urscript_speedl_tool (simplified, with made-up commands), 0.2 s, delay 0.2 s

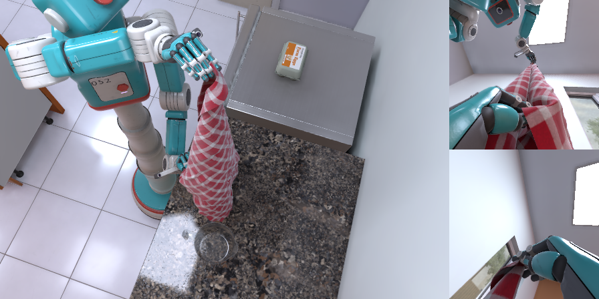R -5 456 302, 71 12 -70, 10 -99 -7, 0, tips 9 39 79, 16 33 83, 3 28 82, -8 28 81, -18 30 72. L -65 890 276, 44 -48 -76, -9 82 -57, 0, tips 10 -26 83, 15 -33 83, 2 -30 84, -8 -29 80, -17 -30 72. Camera 2122, 2 93 36, 100 -3 0

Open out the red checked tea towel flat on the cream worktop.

right: speedl(in_tool([-0.013, -0.012, 0.007, 0.04, -0.03, -0.01]), a=5)
right: rq_move(255)
right: set_thumb([0.000, 0.000, 0.000])
right: set_index([0.000, 0.000, 0.000])
right: set_middle([0.000, 0.000, 0.000])
right: set_ring([0.000, 0.000, 0.000])
right: set_little([0.000, 0.000, 0.000])
left: speedl(in_tool([0.039, -0.107, -0.131, 0.06, 0.09, 0.44]), a=5)
left: rq_move(255)
left: set_thumb([0.000, 0.000, 0.000])
left: set_index([0.000, 0.000, 0.000])
left: set_middle([0.000, 0.000, 0.000])
left: set_ring([0.000, 0.000, 0.000])
left: set_little([0.000, 0.000, 0.000])
